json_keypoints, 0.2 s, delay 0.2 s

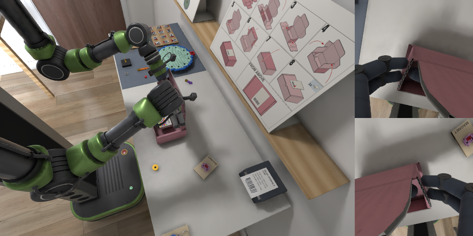R 485 -86 154, 26 -4 -97, -15 -99 0, 8, tips 0 -3 125, 12 18 129, -12 26 130. L 483 92 153, 26 5 -96, 19 -98 0, 4, tips 0 1 124, 12 -16 129, -12 -24 129. Base. Camera 346 -415 723, 20 49 -85, 95 -32 3
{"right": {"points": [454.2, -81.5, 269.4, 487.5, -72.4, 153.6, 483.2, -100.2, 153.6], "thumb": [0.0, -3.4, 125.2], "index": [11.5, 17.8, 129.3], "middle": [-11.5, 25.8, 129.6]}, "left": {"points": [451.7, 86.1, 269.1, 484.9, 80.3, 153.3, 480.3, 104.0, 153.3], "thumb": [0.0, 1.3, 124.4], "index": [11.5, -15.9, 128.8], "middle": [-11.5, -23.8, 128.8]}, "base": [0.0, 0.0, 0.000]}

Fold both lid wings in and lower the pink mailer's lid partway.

{"right": {"points": [418.9, -85.1, 253.8, 471.6, -76.4, 145.9, 468.8, -96.2, 144.8], "thumb": [0.0, 3.0, 123.7], "index": [11.5, 9.4, 126.4], "middle": [-11.5, 18.8, 127.6]}, "left": {"points": [415.3, 87.5, 253.3, 468.8, 81.1, 145.6, 465.3, 100.8, 144.5], "thumb": [0.0, -4.6, 122.8], "index": [11.5, -8.0, 126.6], "middle": [-11.5, -17.0, 127.3]}, "base": [0.0, 0.1, 0.000]}
